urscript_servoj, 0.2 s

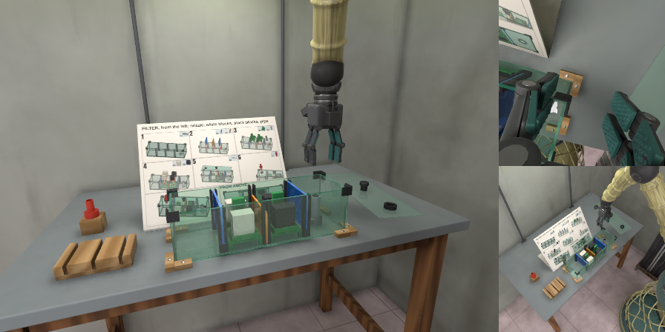R joints 149 12 -53 127 38 -31 -31, 398 -621 158, 1 0 -100, -81 -58 -1, 66. Torso joints 623. Base. Camera 337 138 341, 34 -90 -27, -94 -34 -3
servoj([2.5977, 0.2055, -0.9199, 2.2088, 0.6650, -0.5334, -0.5408])
rq_move(106)
set_torso([0.623])
set_base([0.000, 0.000, 0.0000])

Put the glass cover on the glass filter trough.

servoj([2.6115, 0.2841, -0.9879, 2.1736, 0.6217, -0.5218, -0.5891])
set_base([0.000, 0.000, -0.0003])
